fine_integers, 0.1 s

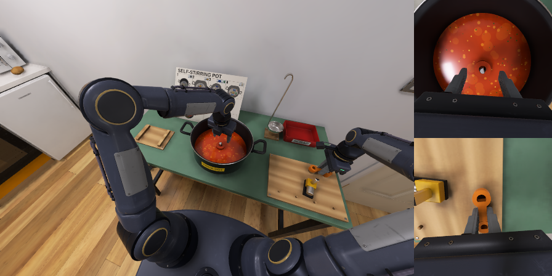R 456 -428 29, 0 0 -100, 100 -10 0, 15. L 477 46 112, 16 -6 -99, -34 -94 0, 62. Base. Camera 48 16 611, 62 15 -77, 23 -97 0
45563,-42771,2882,23235,21119,59,1493,47674,4618,11188,30574,-5351,2633,6211,0,0,0

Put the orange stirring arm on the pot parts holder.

45526,-42773,2882,23240,21124,58,3593,47364,4704,9576,30538,-5340,2649,6212,0,4,4
